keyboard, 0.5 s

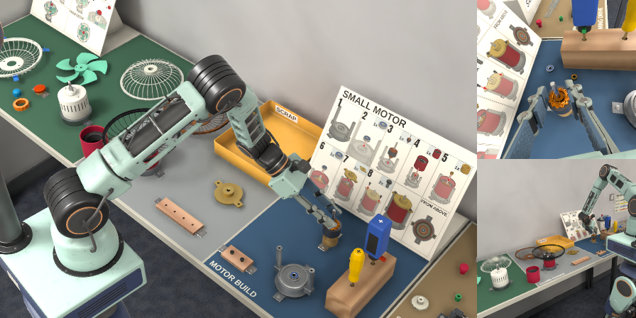R 218 1318 1144, 70 66 -28, -37 -1 -93, 33. Base. Camera 1418, -1 70 72, 100 1 0

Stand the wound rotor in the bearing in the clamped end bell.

> x33
